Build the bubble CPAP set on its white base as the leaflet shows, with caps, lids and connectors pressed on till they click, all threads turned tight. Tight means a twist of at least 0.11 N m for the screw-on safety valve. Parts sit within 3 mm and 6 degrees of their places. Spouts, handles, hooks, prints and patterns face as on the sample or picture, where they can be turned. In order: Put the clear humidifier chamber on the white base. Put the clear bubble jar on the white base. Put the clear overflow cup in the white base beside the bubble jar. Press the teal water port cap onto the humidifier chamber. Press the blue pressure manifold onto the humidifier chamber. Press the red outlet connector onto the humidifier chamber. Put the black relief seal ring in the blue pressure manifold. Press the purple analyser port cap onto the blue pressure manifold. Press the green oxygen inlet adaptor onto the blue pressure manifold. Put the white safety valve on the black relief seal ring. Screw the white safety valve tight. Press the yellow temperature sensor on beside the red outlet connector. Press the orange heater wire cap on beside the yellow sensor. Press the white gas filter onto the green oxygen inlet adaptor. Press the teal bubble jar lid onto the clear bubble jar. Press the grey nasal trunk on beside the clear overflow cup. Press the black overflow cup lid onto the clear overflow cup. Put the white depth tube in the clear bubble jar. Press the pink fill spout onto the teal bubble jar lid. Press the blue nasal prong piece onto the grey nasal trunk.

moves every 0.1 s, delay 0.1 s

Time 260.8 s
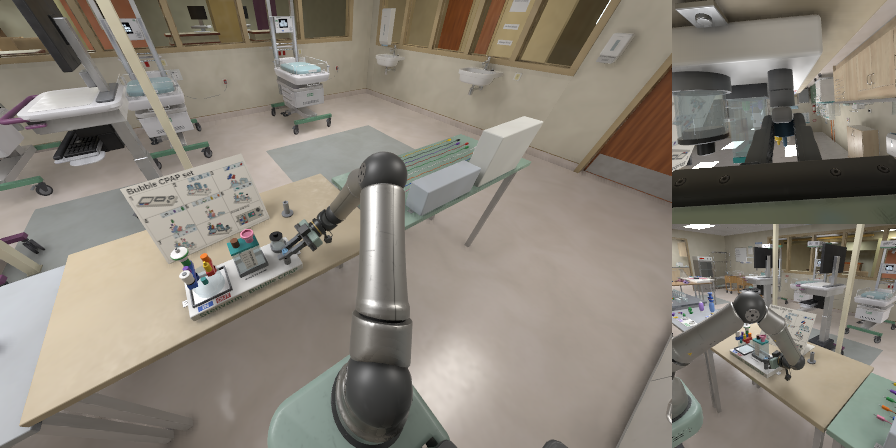C543 R454655376421537451553501415020e524563353

hold
hold
R500500500
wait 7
R500500500500500500510
R500500500500500500509
hold
hold
hold
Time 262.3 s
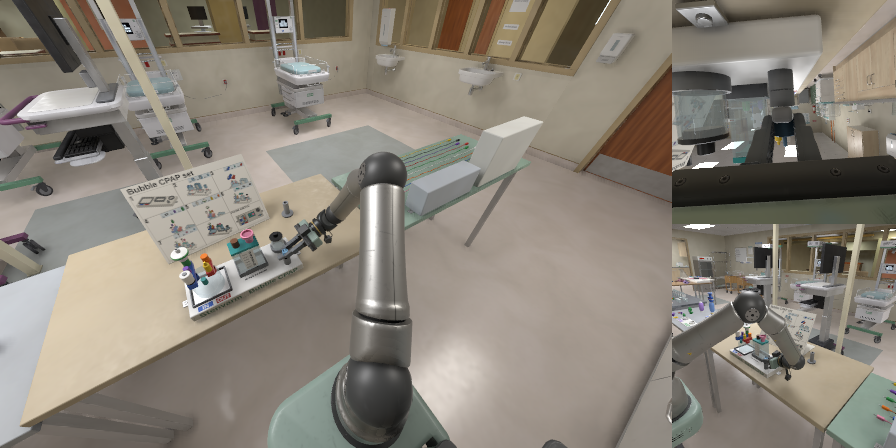C543 R454655376421537451553501416020e524563353

hold
R501498501
R506488504500500499500
R512478504
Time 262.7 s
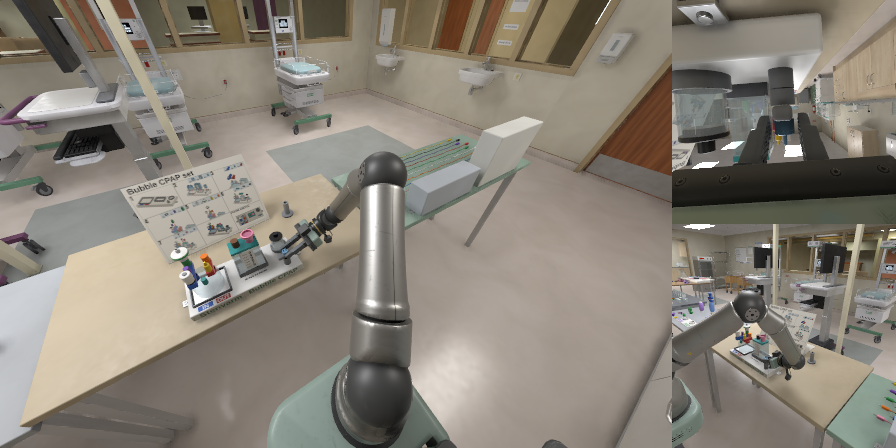C543 R454654376422537451554501416029e524563353

R514471493
R512468481500500500540
R510468471500500500540
R508472468500500500540
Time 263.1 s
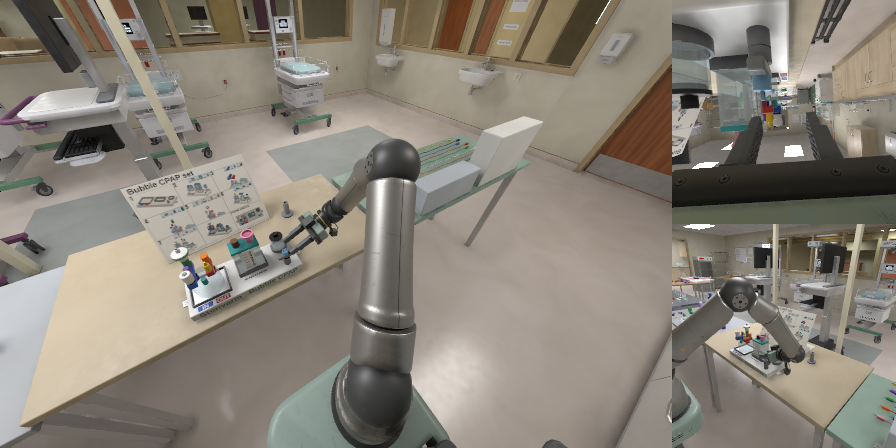C543 R460641371422538451553501415062e526553345

R506478473500500500540
R504485481500500500523
R503492490
hold
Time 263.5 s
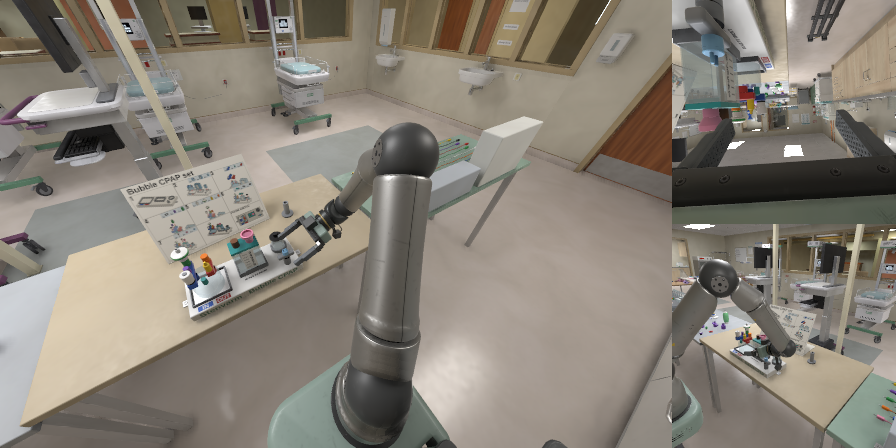C543 R462632361421539452553501415110e527542333

hold
hold
hold
hold
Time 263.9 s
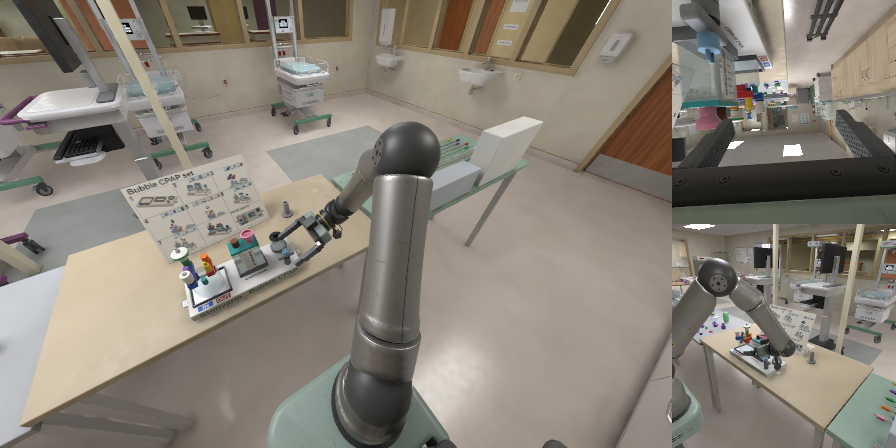C543 R463632360422539451553501415110e527541333

hold
hold
hold
hold
